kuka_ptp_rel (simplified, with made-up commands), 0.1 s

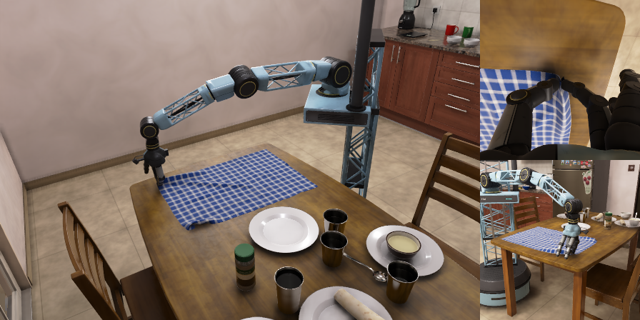R joints -42 81 -20 35 21 66 76, 811 560 44, 1 0 -100, 70 -71 0, 0, tips 0 -13 174, 30 112 167, 0 11 176, -30 113 166. Torso joints 539. Camera 0 1835 968, 26 -83 -50, -96 -27 -5

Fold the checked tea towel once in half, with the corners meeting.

PTP_REL {A1 0.02, A2 -0.45, A3 0.00, A4 0.28, A5 -0.06, A6 0.17, A7 -0.09}
GRIP(0.0)
SET_index({index_x 0.0, index_y -2.5, index_z 1.9})
SET_ring({ring_x 0.0, ring_y -2.3, ring_z 1.8})
